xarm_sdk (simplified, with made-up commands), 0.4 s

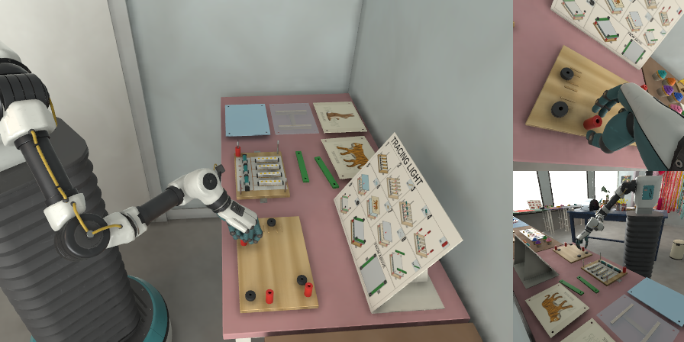R 361 -516 43, -1 -1 -100, 57 -82 0, 31, tips 15 24 124, 24 70 126, 7 70 125, -10 40 66, -22 39 59. Base. Camera -157 -1098 906, 55 56 -62, 72 -69 1
arm.set_servo_cartesian([361.3, -516.0, 42.8, 179.9, 0.6, 34.7])
arm.set_gripper_position(276)
arm.move_thumb(15.0, 23.7, 124.2)
arm.move_index(23.7, 70.1, 125.6)
arm.move_middle(6.7, 69.6, 125.3)
arm.move_ring(-9.9, 40.2, 65.9)
arm.move_little(-21.6, 39.3, 59.1)
base.move(0.0, 0.0, 0.0)

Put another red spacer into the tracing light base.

arm.set_servo_cartesian([362.2, -515.4, 41.1, 179.9, 0.6, 34.7])
arm.set_gripper_position(274)
arm.move_thumb(15.3, 23.3, 124.2)
arm.move_index(23.7, 70.0, 125.6)
arm.move_ring(-9.9, 40.2, 66.0)
arm.move_little(-21.4, 39.3, 59.1)
base.move(0.0, -0.1, 0.0)
